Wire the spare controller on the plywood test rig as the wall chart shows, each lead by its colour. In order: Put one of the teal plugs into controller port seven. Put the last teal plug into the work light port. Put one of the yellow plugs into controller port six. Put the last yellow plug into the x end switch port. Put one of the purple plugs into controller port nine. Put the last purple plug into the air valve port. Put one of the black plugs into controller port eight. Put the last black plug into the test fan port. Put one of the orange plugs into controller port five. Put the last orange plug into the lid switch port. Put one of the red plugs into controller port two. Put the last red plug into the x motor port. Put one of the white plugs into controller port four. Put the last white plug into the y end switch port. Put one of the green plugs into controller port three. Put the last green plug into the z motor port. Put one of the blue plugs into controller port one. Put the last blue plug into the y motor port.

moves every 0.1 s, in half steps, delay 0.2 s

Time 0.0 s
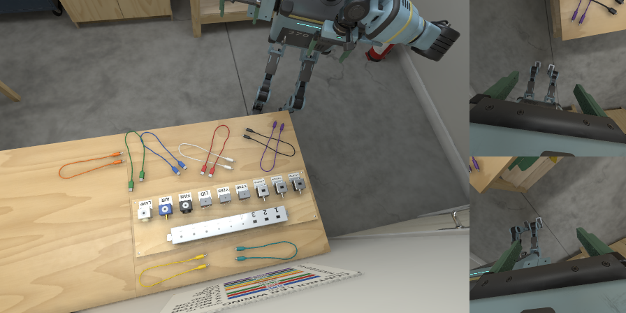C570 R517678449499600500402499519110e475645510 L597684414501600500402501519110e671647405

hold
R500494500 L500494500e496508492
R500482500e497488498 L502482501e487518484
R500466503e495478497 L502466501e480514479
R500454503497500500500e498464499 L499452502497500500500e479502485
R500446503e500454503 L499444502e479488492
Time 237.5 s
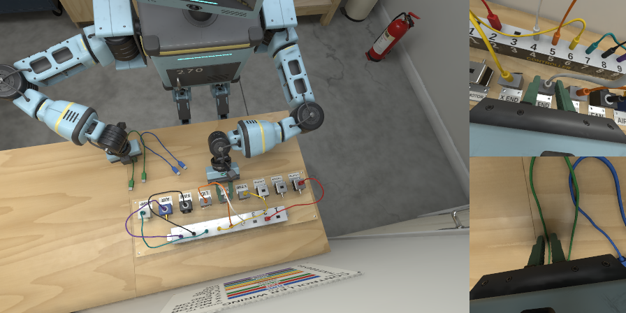C570 R418748331500600499594501534006e351671361 L510734292515571431402501480030e575688353

R500478500 L498494506e501490496
R501450498e497480505 L496488512
R507412497500504497500 L496476524
R511382498500512493500 L494466533
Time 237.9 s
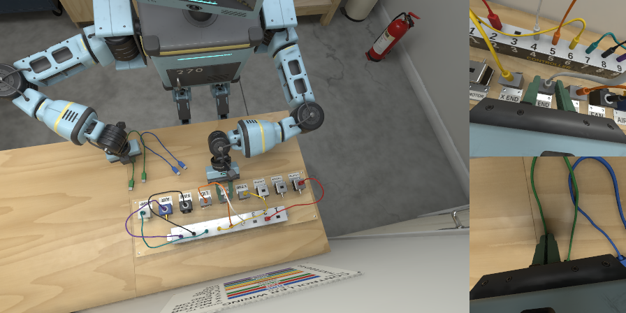C570 R417746331500600499594501534003e350670362 L509733293515571431402501480030e575687353

R518372498504522488500 L492464536
R525370496504532483500 L492464536
R532370493505540479500 L493464534
R538370490507542476500e505466493 L493464534503502500500
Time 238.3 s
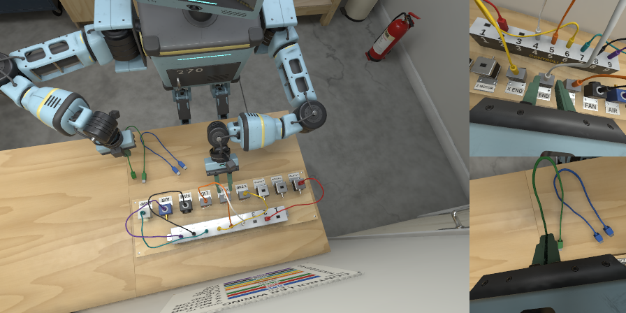C570 R420723330505600499597495525003e348664365 L508727299514571431402500480030e576685353

R544372489510542475500e509462484 L492466536507508497500
R550374488510542475500e519462479 L491466538510516497500
R556380486512540476500e523462470 L491466538513526495500
R562382485513540478500e534454462 L496464534516532494507
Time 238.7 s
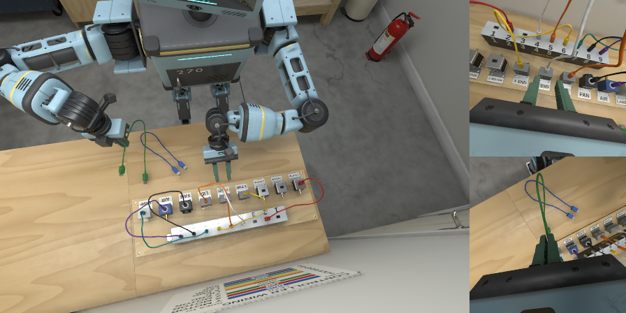C570 R428695329522598500597478494003e350657364 L506719307513572432402501483030e576682352

R569384482516540477500e535450464 L507466525517536497500
R574386481517540475500 L522464513516538499513
R581392478519538477500 L533468506514538498500
R586396477522536476500 L536468498511538498505e561474535
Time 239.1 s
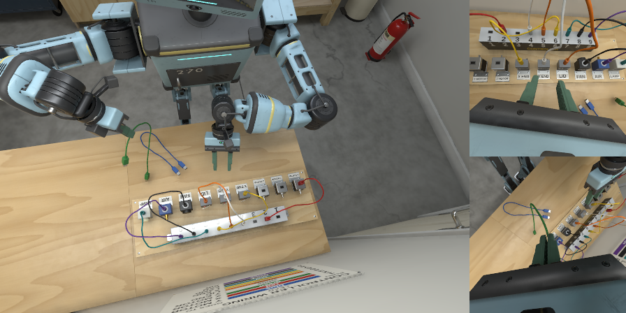C570 R441669326538592501586465463003e356647357 L506711314501579439400505505037e582676354

R593402475522536476500 L538472495510538500500e559478538
R597408473522536476500 L538474495509538501506e556484539
R603416472524536476500e569452468 L538476495508540503500
R607420472527534475500e571454472 L538474490506540502500
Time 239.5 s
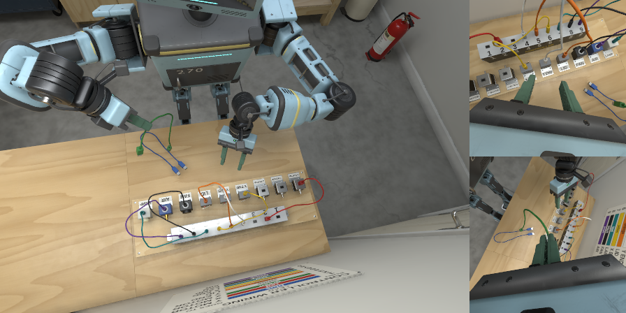C570 R459645321554584502565460435003e368636348 L513704314486584448406505534048e595670361

R611424470527532475500e577456473 L538474490505540503500
R612434469529532476500e579464475 L537476492502540504500
R609444469529530476500e576472478 L540476491500540507500
R603454472528526478500e574478481 L541474490499540509500
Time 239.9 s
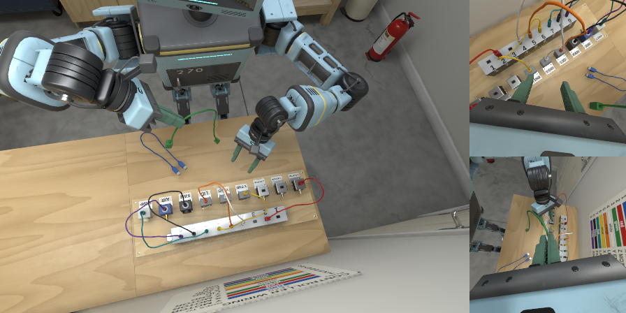C570 R482628315568573503539466414003e384626341 L522699312470586459420500560054e605669369

R592466474525522481500e567486484 L538478490497538508500
R582470477524520483500e560490488 L537474489494538508500
R570478480520516485500e551494489 L540476489493538510500
R559484482518514488500 L540478489495538511500
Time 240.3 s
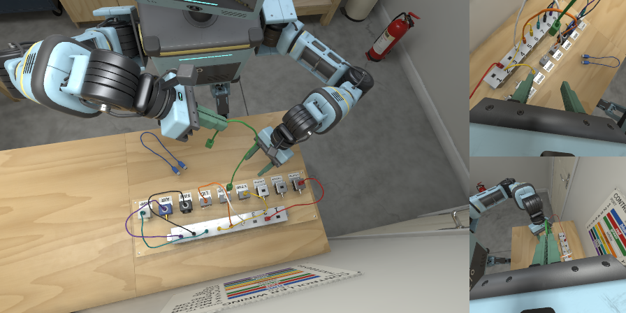C570 R505617310579561503517482403003e401621337 L530694310454584470441497581054e611670376

R548486487514510490500 L537478489492536511500
R537492489511508491500e530514485 L530482492492532511500
R525494493507506493500 L521486495493524510500
R513496495505502496500 L511492498494516505500
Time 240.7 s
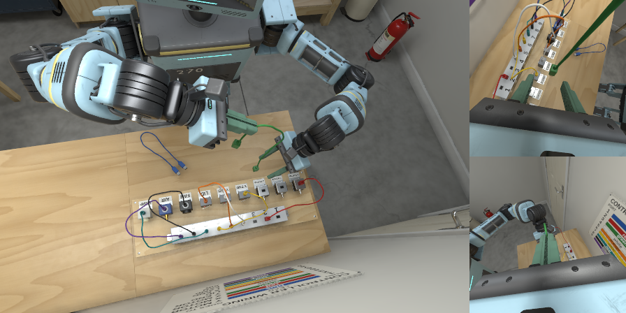C570 R518613306585553503506495400003e411620335 L539688308440578481466497594054e613672378

L504498498496508502500
R502500501
L500500500
R500500500
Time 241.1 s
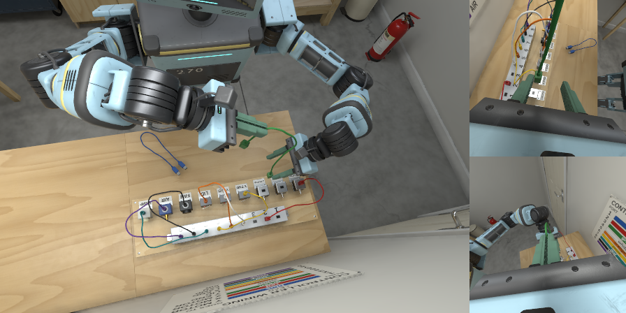C570 R522612305586550503504500400003e415622333 L542686307434574486479500598054e612673378

hold
hold
hold
hold
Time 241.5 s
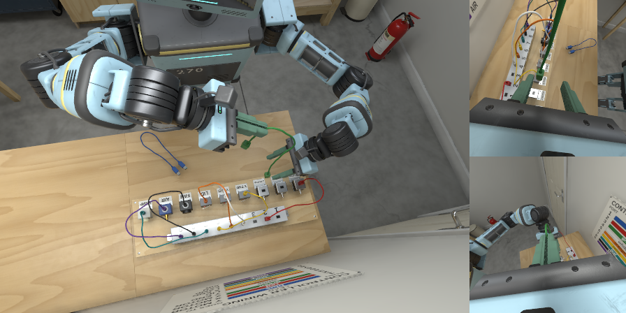C570 R522612305586550503504500400003e415622333 L542686307434574486479500598054e612673378

hold
hold
hold
hold
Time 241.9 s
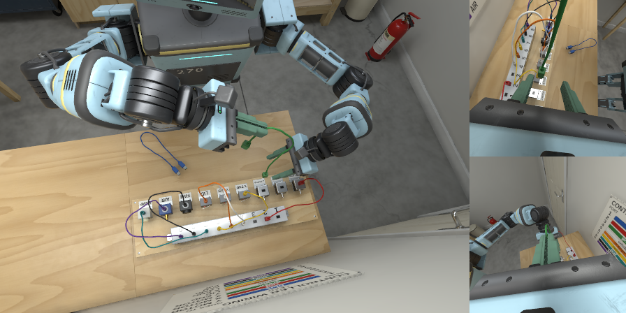C570 R522612305586550503504499400003e415621334 L542686307434574486479500598054e612673378

hold
hold
hold
hold
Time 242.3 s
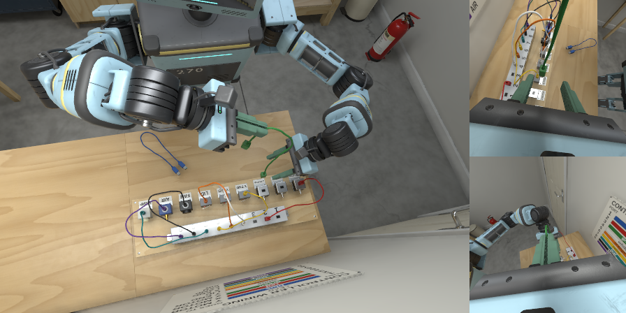C570 R522612305586550503504499400003e415621334 L542686307434574486479500598054e612673378

hold
hold
hold
hold
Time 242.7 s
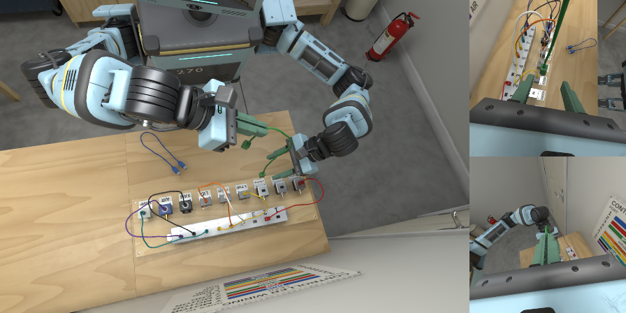C570 R522612305586550503504499400003e415621334 L542686307434574486479500598054e612673378

hold
hold
hold
hold
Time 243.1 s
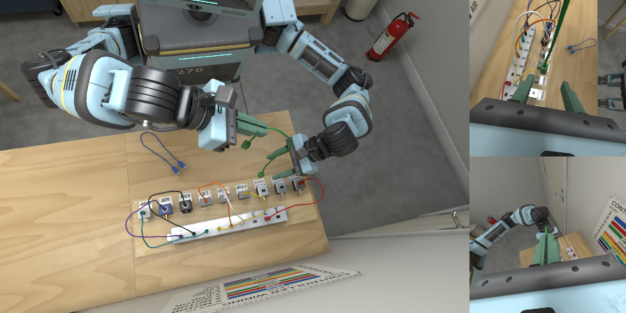C570 R522612305586550503504499400003e415621334 L542686307434574486479500598054e612673378

hold
hold
hold
hold
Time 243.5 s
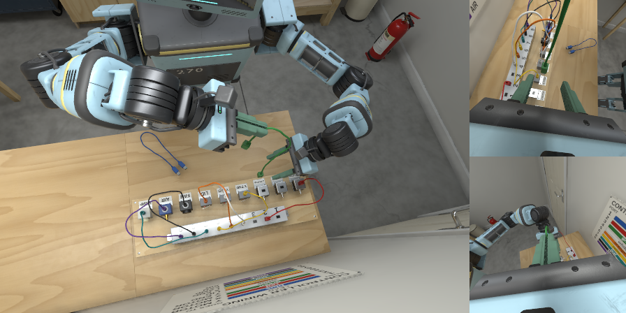C570 R522612305586550503504499400003e415621334 L542686307434574486479500598054e612673378

hold
hold
hold
hold
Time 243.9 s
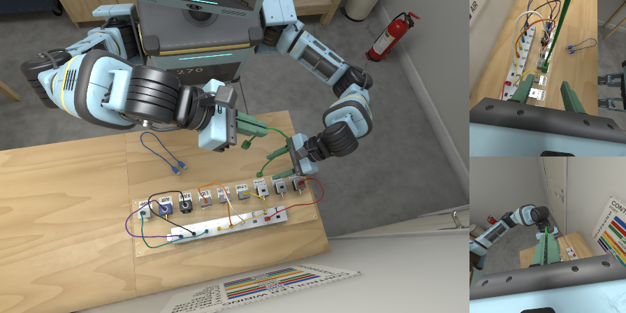C570 R522612305586550503504499400003e415621334 L542686307434574486479500598054e612673378

hold
L502500504505490489497
L503500510510480475492
L500500517511470464500
L496500519511462459496
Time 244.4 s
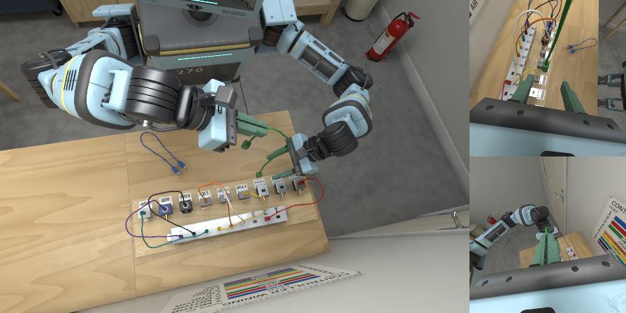C570 R522612305586550503504500400003e415622333 L542687308437576485476499597052e612672378

L491504509508458457500
L487510494504458459500
L484512484501464467500
L483510479500472476500
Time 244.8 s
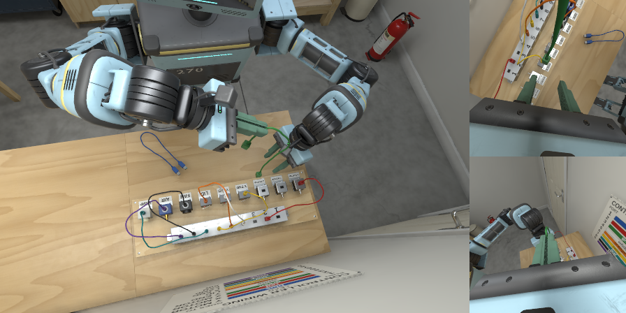C570 R522612305586550503504499400003e415621334 L542687311467592479452503588042e610663375

L480508479500484486500
L478506480500494493497
L479506481
L481504485
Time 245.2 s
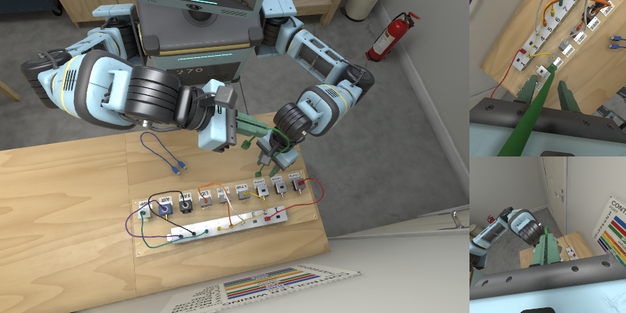C570 R522612305586550503504500400003e415621333 L538689307490596475436513576042e601658367

L486502488
L491500491500500500460
hold
hold
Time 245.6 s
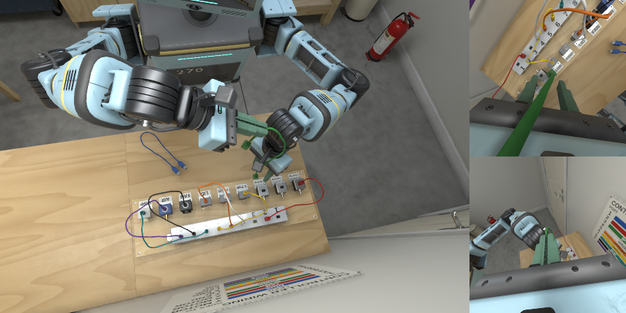C570 R522612305586550503504499400003e415621334 L534690303491596475436514576039e597658363

hold
R500504500500502500500 L500500497499502502500
R501518496500508503500 L500500486500506507500
R501540491501516506500 L503502468501512513500e500508497
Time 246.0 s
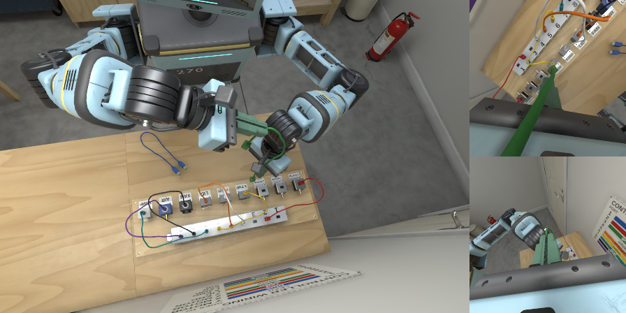C570 R522612305586550503504499400003e415621334 L534690303491596475436514576000e597658363

R503572485501530508500 L505508440501520520500e495516494
R505598479500542510500 L507516420499526526500
R506608477500548507500e478464528 L506526414497528529500
R503608478499548504500e496452537 L506540421494528530500
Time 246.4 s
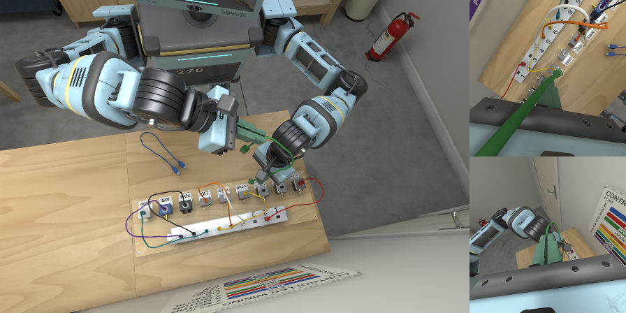C570 R523621303584554492491500400003e411621334 L534691295480595477442508581000e596660362

R501590484499540502500e511448540 L504544442494524525500
R502572487498532499500e524450539 L503548461493518520500
R500560486498530496500e536450540 L501542467492514519500
R499562487498528496500e540464530 L499550473495514518500
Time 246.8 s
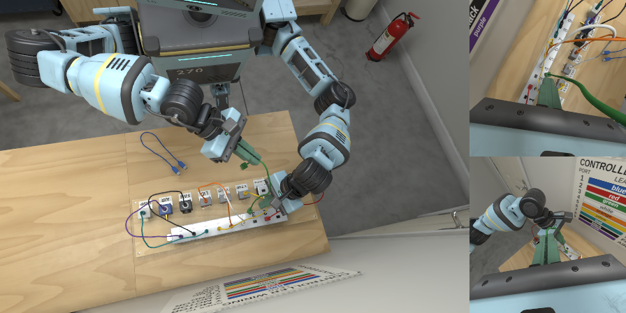C570 R524644299575557465458499409003e410613341 L535699279457588481459499591000e591669358

R500558490498524496500e534486511 L499554477495514518500
R501556491496524495500e521514483 L499558480493514517500
R501546491496522495500e511532466 L499562484492512514500
R503532492497516493500e506534467 L498566489495508511500
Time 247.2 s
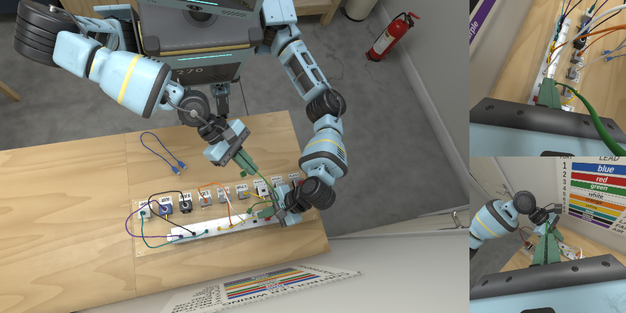C570 R524657296568554450441499419003e417605347 L536709273443580483469498595000e587676356

R501520496499510494500e502522480 L499556494497504508500
Re500510490 L501538498
R500498500 L500520500
hold
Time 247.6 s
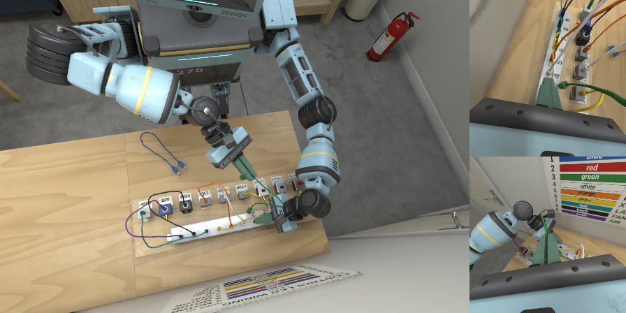C570 R525665294563550441431500427003e419611341 L535722271435574484476499597000e583684356

hold
hold
hold
hold
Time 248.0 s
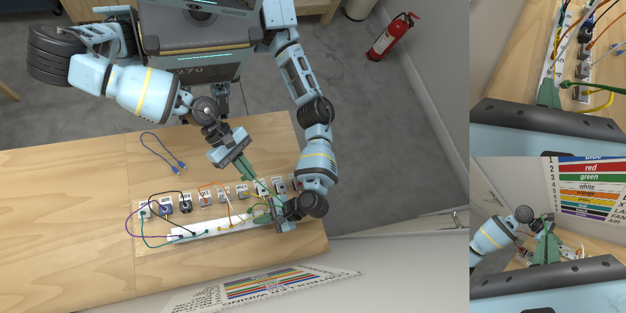C570 R524664294563550440431500428003e419612341 L535725271435574484476500597000e583685356

hold
R501486496e495506497
R500470490e487510494 L503498500500500500514
R499450484e483510493 L510490502
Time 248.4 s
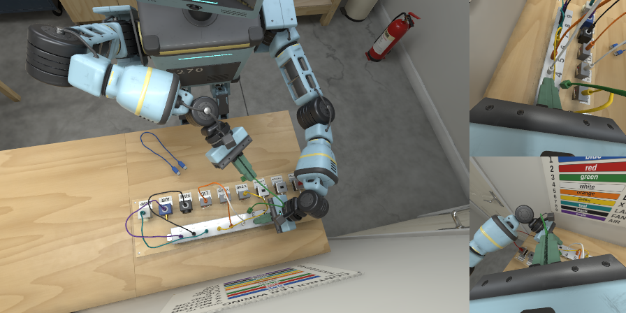C570 R525664294563550440431500428003e419612341 L535725271435574484476500597000e583685356

R498430482e483510493 L523474506500502500526
R497420481e484514491 L541454514
R497422483500498500500e489508495 L554440523500502500514
R498420489500490503500 L556430532
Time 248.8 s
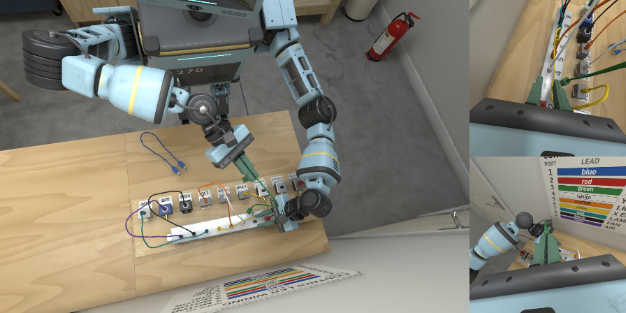C570 R524654291563550440431500427003e416614339 L538722272435574484476500597027e585684357

R500418497503480507500 L551428538500502500515
R499422504504468508500 L543432547
R500422510504458508500 L535430551
R500428517504454505500 L521432561500502500500
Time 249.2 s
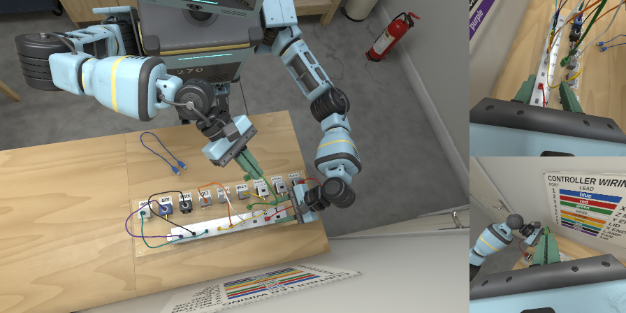C570 R524637289566553446437499423003e414614339 L549708278435574485477500597055e595679362

R500436524503454502500 L505438569e551480543
R499446533501456498500 L485450575501502498500
R498454538501458496500 L466460574
R496466537499462494500 L453474564500504500500
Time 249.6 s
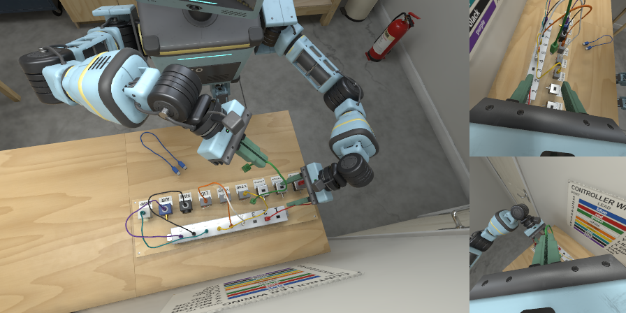C570 R523621293577557471465500406003e415620334 L554693291435574485478500598056e606675371

R495478535497468493500e500510493 L452486552
R495488531499476494500 L463496535
R496494527499482494500 L475498522
R499498519499488494500 L488500511
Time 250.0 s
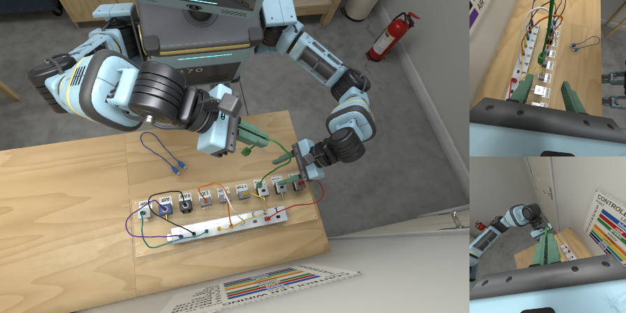C570 R522613301584554494492500400003e417624332 L545687305435575486479501598056e611675377

R499500512501492496500
hold
R500500500500498500500
R500500500
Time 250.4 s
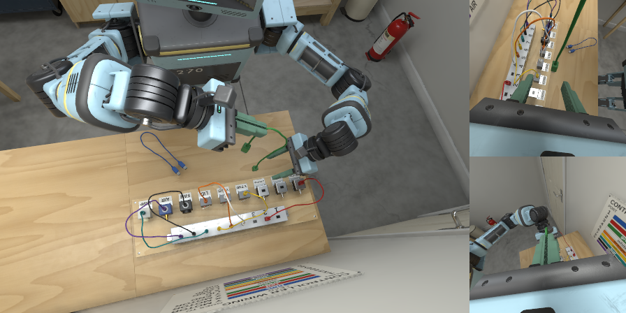C570 R522612305586550502503500400003e416626331 L542687308435575486479500598056e612675378

hold
hold
hold
hold
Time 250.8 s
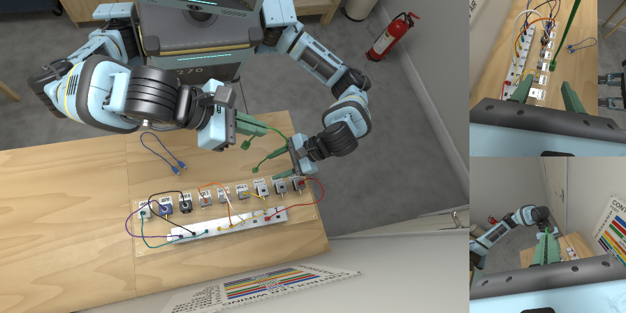C570 R522612305586550503504500400003e416626331 L542687308435575486480500598056e612675378

hold
hold
hold
hold
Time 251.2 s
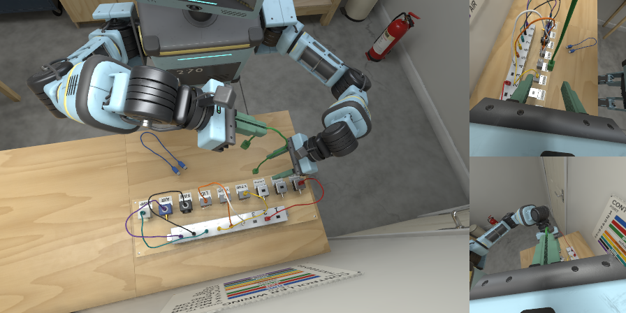C570 R522612305586550503503500400003e416626331 L542687308435575486480500598056e612675378

hold
hold
hold
hold
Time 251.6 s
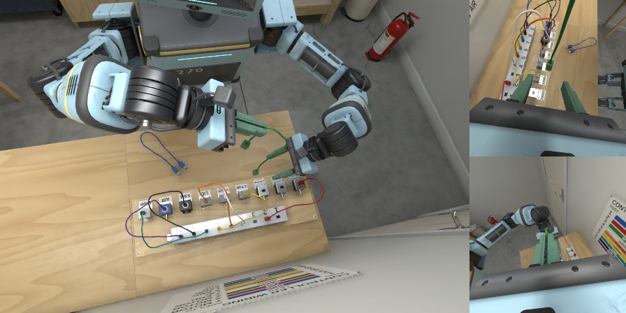C570 R522612305586550503503500400003e416626331 L542687308435575486480500598056e612675378

hold
hold
hold
hold
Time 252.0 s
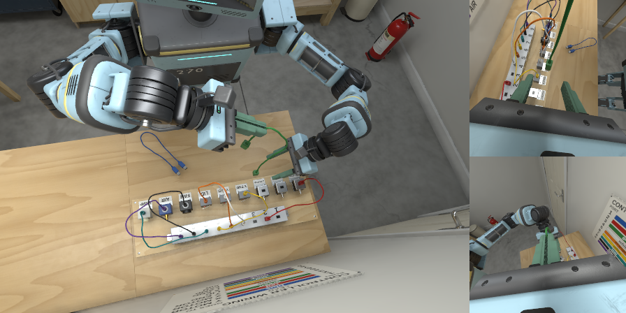C570 R522612305586550503503500400003e416626331 L542687308435575486480500598056e612675378

L492502497503502500492
L483506493504506501484
R500500500 L469512488507508500500
L459514486507508500500
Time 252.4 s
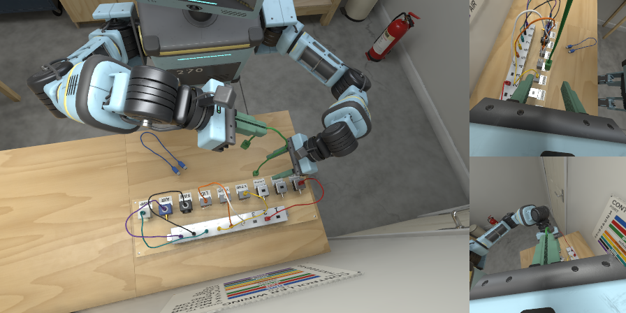C570 R522612305586550503503500400003e416626331 L541687307435575487480500598049e611675377

L456512489506508499500e473498472
L464512492504506501500e479498478
L473508496
L484504499500500500460
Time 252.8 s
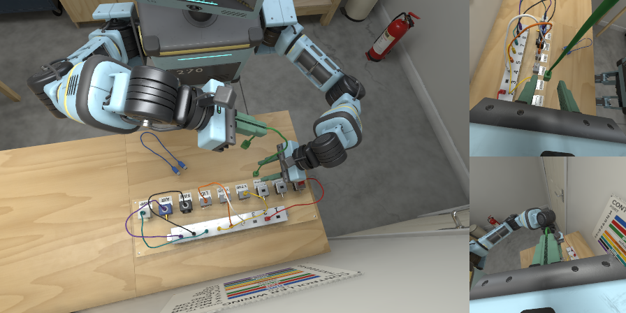C570 R522612305586550503503500400003e416626331 L533690305434575495486495599040e606675371

L493502500
hold
hold
hold
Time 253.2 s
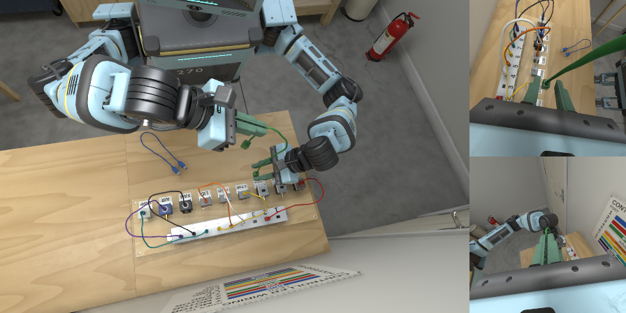C570 R522612305586550503503500400003e416626331 L529691304434575496487494599022e604675369

hold
R500504500500502500500 L501500496
R501518496500508503500 L501500484
R501538491501516506500 L506502467497498500500
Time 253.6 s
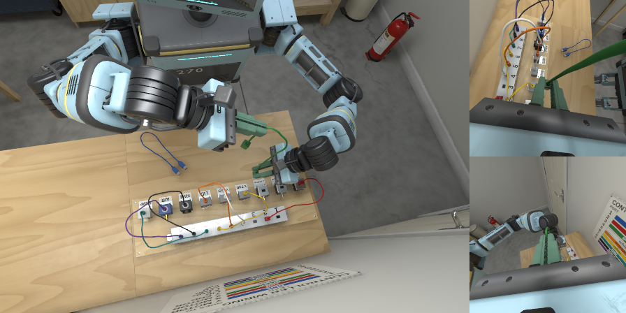C570 R522612305586550503503500400003e416626331 L529691304434575496487494599013e604676369

R505568486501530508500 L510506441497496500500
R505596479500542510500e465488512 L513514419497496500500
R503608478500546507500e470476518 L512526413497496500500
R503604478499546504500 L513540419496494499500
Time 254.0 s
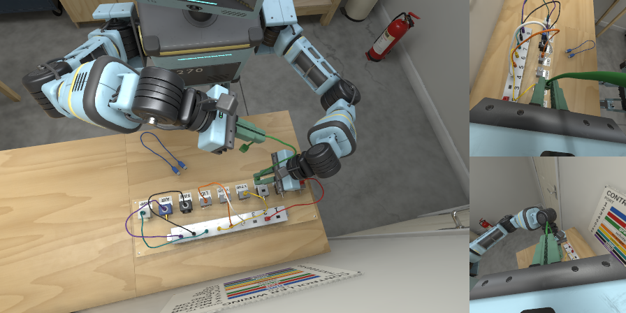C570 R523621303584554492490500400003e412627331 L531692297434575494486495599013e600675365

R504600481499546502500 L512550430496494499500
R504592483497544498500 L510556444496494499500
R504586483496540495500e519492501 L508568454496496499500
R503580485496536492500e526514487 L506580463497496500500
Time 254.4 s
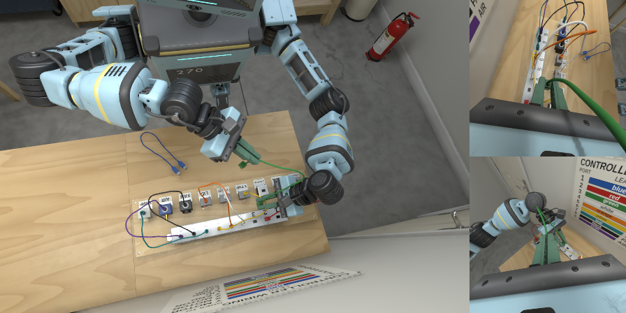C570 R524644299574557464457499410003e408621335 L534699280434574491483497599013e589675358

R500564486496530492500 L505582472497496500500
R501540491496520495500 L501578484497496500500
R502516497498510496500 L500554493
L501538498e496510502
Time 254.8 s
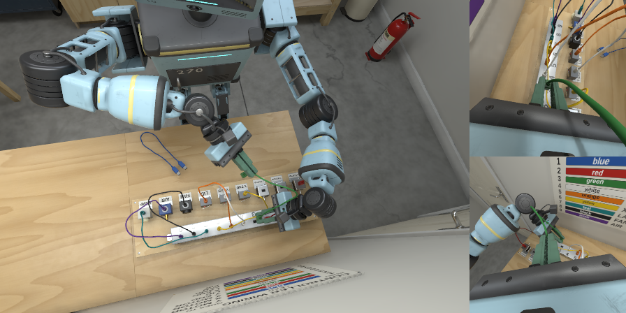C570 R524661295565552444435499424003e413622334 L535716272434574488480499598013e583681355

R500502500 L500520500
hold
hold
hold
